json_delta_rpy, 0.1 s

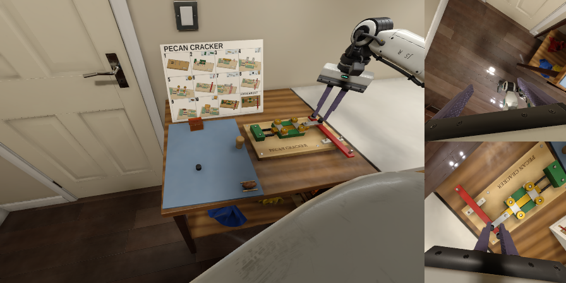R 363 -636 87, 0 0 -100, 92 39 0, 24. L 347 349 190, 0 0 -100, 33 -94 0, 128. Base. Head -29 46. Camera 140 -40 444, 61 -34 -72, -49 -87 0

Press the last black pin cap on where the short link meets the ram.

{"right": {"position": {"x": 2.4, "y": 21.7, "z": 2.0}, "rotation": {"roll": -0.1, "pitch": -0.1, "yaw": 0.2}, "grip": 0.22}}
